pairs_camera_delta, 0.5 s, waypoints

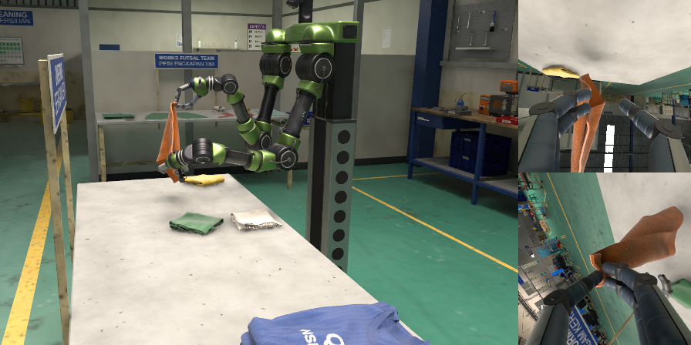R -343 -293 2107, -75 65 -10, 63 76 18, 0, tips 0 -10 145, 12 5 147, -12 5 146. L -352 -8 1980, -36 29 89, -92 8 -39, 39, tips 0 29 146, 12 -27 147, -12 -27 147. Base. Camera 1441, 1 -97 -23

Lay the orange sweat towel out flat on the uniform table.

R: position x=-1 y=-1 z=+0 rotation rx=+0.0 ry=+0.0 rz=+0.0 grip=+1 thumb thumb_x=+0 thumb_y=+26 thumb_z=-15 index index_x=+0 index_y=-22 index_z=-12 middle middle_x=+0 middle_y=-21 middle_z=-12 | L: position x=-7 y=-52 z=+29 rotation rx=+3.8 ry=+2.4 rz=+2.2 grip=-23 thumb thumb_x=+0 thumb_y=-11 thumb_z=-2 index index_x=+0 index_y=+9 index_z=-2 middle middle_x=+0 middle_y=+9 middle_z=-2 | base forward=+0 left=+1 turn_left=+0.0
